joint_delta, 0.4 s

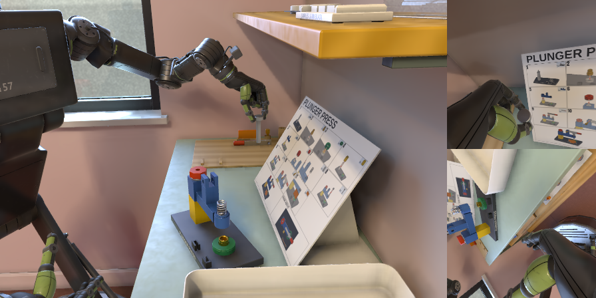R joints 21 32 -12 68 -80 97 -125, 417 -187 102, -41 90 17, 33 32 -89, 96, tips 15 -12 123, 21 106 124, 4 106 125, -13 107 122, -28 104 102. L joints 32 58 -25 113 29 -93 94, 514 400 217, 31 -15 -94, -48 -88 -2, 12, tips 14 -28 124, 15 -64 125, 6 -45 62, -10 -43 56, -22 -42 50. Torso joints 460. Base. Camera 888 -500 504, -44 82 -37, 88 47 -3

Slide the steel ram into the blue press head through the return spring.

R499500500501500500501500 L585393416522469457464488t501484496i502515495r500500500l500500500 B500500500
